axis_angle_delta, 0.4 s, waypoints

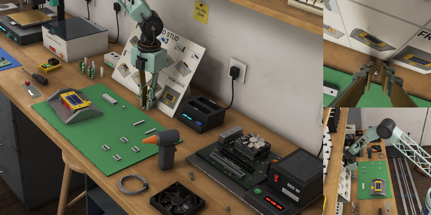R 805 -395 25, 0 0 -100, 20 -98 0, 20. Base. Camera -216 -1616 977, 57 63 -52, 76 -65 5

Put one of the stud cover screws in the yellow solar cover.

position: 0.0 0.0 0.0; gripper: 0.0
